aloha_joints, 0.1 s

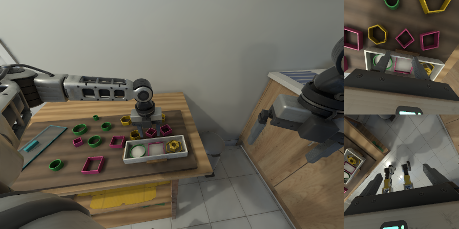R joints 97 40 -81 114 -80 99 -104, 378 -129 1039, 0 0 -100, 0 -100 0, 110. L joints 84 60 -98 110 82 -78 81, 407 263 875, 0 0 -100, 50 -87 0, 59. Torso joints 411. Base. Camera 117 34 1292, 69 30 -66, 40 -92 0
[1.463, 1.049, -1.710, 1.924, 1.440, -1.367, 1.416, 0.53, 1.693, 0.701, -1.422, 1.998, -1.389, 1.736, -1.822, 1.00, 0.411, 0.000, 0.000, 0.000]

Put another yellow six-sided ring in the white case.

[1.497, 1.162, -1.755, 1.898, 1.461, -1.344, 1.262, 0.53, 1.696, 0.700, -1.421, 1.997, -1.387, 1.739, -1.821, 1.00, 0.410, 0.000, 0.000, 0.000]
